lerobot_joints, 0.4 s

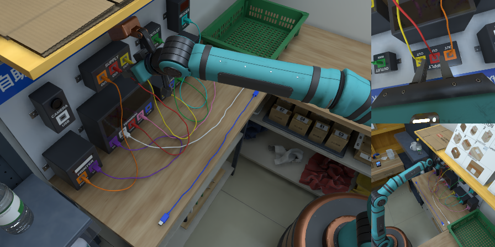R joints -7 16 74 -21 40 27, 989 61 314, 80 -14 -59, 17 98 1, 30. Camera 551 615 906, 26 -57 -78, -91 -42 0
{"j1.pos": -7.0, "j2.pos": 15.6, "j3.pos": 73.8, "j4.pos": -21.5, "j5.pos": 39.6, "j6.pos": 27.4, "grip.pos": 28}

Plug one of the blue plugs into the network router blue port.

{"j1.pos": -8.5, "j2.pos": 4.5, "j3.pos": 88.5, "j4.pos": -35.1, "j5.pos": 45.6, "j6.pos": 50.9, "grip.pos": 28}
